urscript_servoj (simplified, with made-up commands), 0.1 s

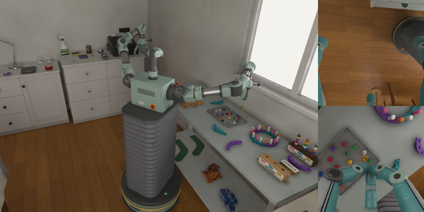R joints 128 70 -116 75 -144 145 -41, 407 -584 235, -16 -9 -98, -95 28 13, 0, tips 0 -13 146, 4 0 146, -4 2 146. L joints 141 42 -128 60 -112 138 -132, 502 423 394, 0 -1 -100, 0 -100 1, 142, tips 0 82 147, 71 -41 147, -71 -41 147. Torso joints 317. Base. Camera -1294 -824 1044, 75 44 -49, 51 -86 2
right: servoj([2.2301, 1.2218, -2.0268, 1.3062, -2.5102, 2.5376, -0.7081])
right: rq_move(255)
right: set_thumb([0.000, -0.013, 0.146])
right: set_index([0.004, 0.000, 0.146])
right: set_middle([-0.004, 0.002, 0.146])
left: servoj([2.4564, 0.7282, -2.2275, 1.0415, -1.9487, 2.4143, -2.3043])
left: rq_move(0)
left: set_thumb([0.000, 0.082, 0.147])
left: set_index([0.071, -0.041, 0.147])
left: set_middle([-0.071, -0.041, 0.147])
set_torso([0.317])
set_base([0.000, 0.000, 0.0000])

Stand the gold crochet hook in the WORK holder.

right: servoj([2.2462, 1.2506, -2.0365, 1.3044, -2.5177, 2.5336, -0.7322])
right: set_thumb([0.000, -0.007, 0.143])
right: set_index([-0.004, -0.003, 0.142])
right: set_middle([0.004, -0.002, 0.141])
left: servoj([2.4869, 0.7332, -2.2141, 1.1013, -1.9518, 2.4240, -2.2584])
set_base([-0.017, -0.027, -0.0511])
